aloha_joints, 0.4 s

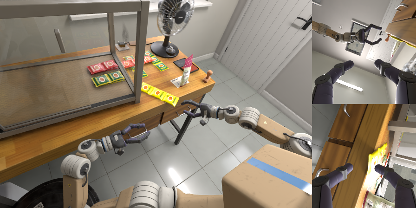R joints 107 3 -97 73 -25 5 97, 527 161 17, 32 82 -47, 9 47 88, 42, tips 0 -30 146, 0 29 147. L joints -22 43 65 128 -56 44 3, 316 341 61, 58 -81 8, 77 52 -38, 40, tips 0 29 146, 0 -28 147. Torso joints 342. Camera -53 314 674, 65 0 -76, 17 -98 14
[-0.389, 0.758, 1.133, 2.240, -0.973, 0.774, 0.059, 0.32, 0.000, 0.029, 0.146, 0.000, -0.028, 0.147, 1.859, 0.052, -1.692, 1.281, -0.433, 0.083, 1.691, 0.33, 0.000, -0.030, 0.146, 0.000, 0.029, 0.147, 0.342]

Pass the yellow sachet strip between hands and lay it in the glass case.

[-0.427, 0.625, 1.170, 2.268, -0.984, 0.785, 0.229, 0.32, 0.000, 0.029, 0.146, 0.000, -0.028, 0.147, 1.844, 0.044, -1.691, 1.274, -0.415, 0.061, 1.684, 0.33, 0.000, -0.030, 0.146, 0.000, 0.029, 0.146, 0.342]
